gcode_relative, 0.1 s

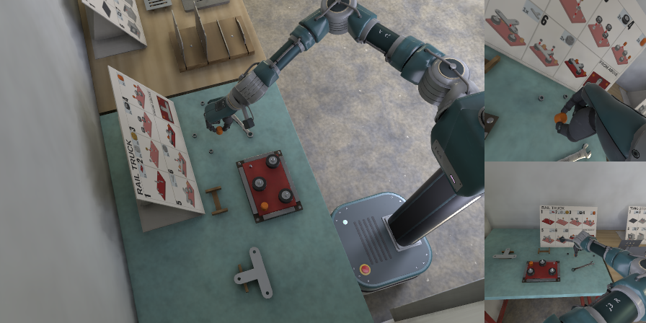R 611 -372 52, 0 -1 -100, 98 -20 0, 9, tips 15 28 125, 16 60 126, 6 44 68, -10 40 60, -21 39 54. Base. Camera 730 291 1245, -12 -40 -91, -96 29 0

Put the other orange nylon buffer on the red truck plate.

G91 G1 X-8.1 Y19.0 Z4.1 A0.0 B-0.1 C0.0 S0.0
M100 (little) 0.0 0.6 -1.1
